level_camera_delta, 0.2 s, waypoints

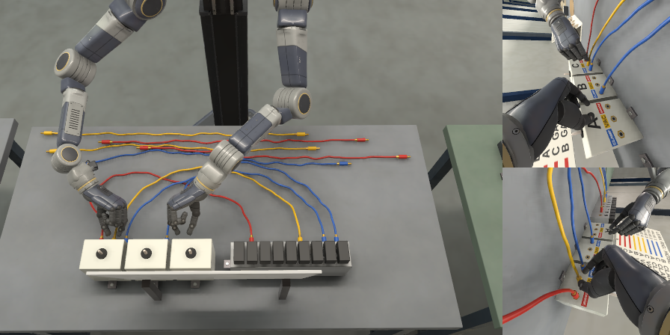R -382 1137 407, -1 63 -78, 100 -4 -5, 6, tips 15 32 124, 15 61 125, 6 43 74, -10 40 66, -22 39 59. L -179 1089 395, -2 68 -73, 100 4 0, 7, tips 15 -31 124, 15 -63 126, 6 -44 74, -9 -40 66, -21 -39 59. Base. Camera 1202, 0 88 47, 100 0 0

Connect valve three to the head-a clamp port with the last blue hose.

R500462519500500500501t500499500i500500500m500500499r500500499l500500500 L500500500500500500501t500501500i499499500m501501499r500501499l500500500 B500500500
